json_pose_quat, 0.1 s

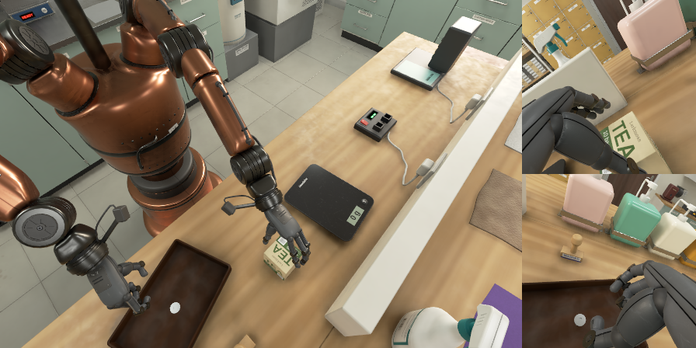R 624 -275 141, 16 34 -92, 91 -43 0, 23, tips 14 14 91, 14 64 91, 6 37 63, -8 34 55. L 764 -26 93, 28 -30 -91, -96 -9 -26, 81, tips 12 11 103, 17 -86 105, 3 -89 105, -11 -90 102. Camera 857 -185 692, -39 39 -83, 72 69 -1
{"right": {"position": [0.624, -0.275, 0.141], "rotation": [0.103, -0.828, -0.526, -0.164], "gripper": 0.023, "thumb": [0.014, 0.014, 0.091], "index": [0.014, 0.064, 0.091], "middle": [0.006, 0.037, 0.063], "ring": [-0.008, 0.034, 0.055]}, "left": {"position": [0.764, -0.026, 0.093], "rotation": [0.014, 0.709, -0.674, 0.208], "gripper": 0.081, "thumb": [0.012, 0.011, 0.103], "index": [0.017, -0.086, 0.105], "middle": [0.003, -0.089, 0.105], "ring": [-0.011, -0.090, 0.102]}}

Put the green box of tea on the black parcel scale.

{"right": {"position": [0.623, -0.275, 0.141]}, "left": {"position": [0.766, -0.026, 0.068], "rotation": [0.013, 0.709, -0.673, 0.210], "index": [0.017, -0.089, 0.104]}}
